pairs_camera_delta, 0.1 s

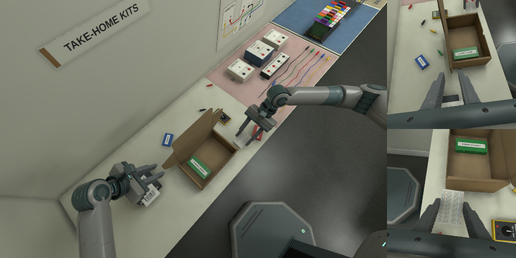R 243 47 846, -35 68 64, -65 -67 36, 54. L -140 161 666, 44 -2 90, 71 62 -33, 32. Base. Camera 867, -5 -42 -90

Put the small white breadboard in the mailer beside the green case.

R: position x=-15 y=-23 z=-49 rotation rx=-0.1 ry=-0.2 rz=-0.5 grip=-4 | L: position x=+0 y=+0 z=+0 rotation rx=+0.0 ry=+0.0 rz=-0.1 | base forward=+0 left=+0 turn_left=+0.0
